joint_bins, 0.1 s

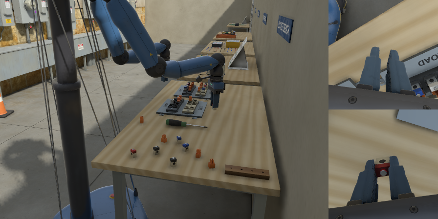R joints -3 23 74 0 -97 12, 578 -191 85, 0 0 -100, 15 99 0, 21. L joints 16 13 91 0 -104 -91, 501 338 97, 0 1 -100, 97 26 0, 14. Torso joints 818. Base. Camera -138 -1402 564, 32 88 -34, 94 -34 0

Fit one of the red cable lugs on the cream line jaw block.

119 129 127 128 128 148 0 128 128 128 128 128 128 39 128 128 128 128
